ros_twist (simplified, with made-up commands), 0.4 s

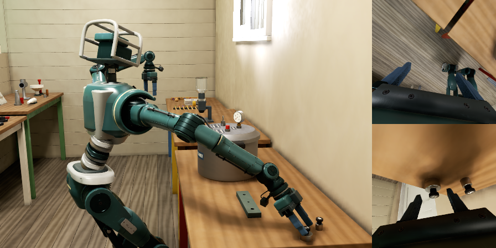R 392 -799 43, 33 -56 -76, 86 52 -1, 62. L 401 440 350, 0 0 -100, 0 -100 0, 110. Base. Camera -506 -1622 629, 47 86 -20, 87 -49 -1

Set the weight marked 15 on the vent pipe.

right_twist: {linear: {x: 0.000, y: 0.001, z: -0.044}, angular: {x: 0.00, y: 0.00, z: 0.00}}
right_gripper: {position: 0.062}
left_twist: {linear: {x: 0.000, y: 0.000, z: 0.000}, angular: {x: 0.00, y: 0.00, z: 0.00}}
left_gripper: {position: 0.110}
cmd_vel: {linear: {x: 0.000, y: 0.000}, angular: {z: 0.000}}
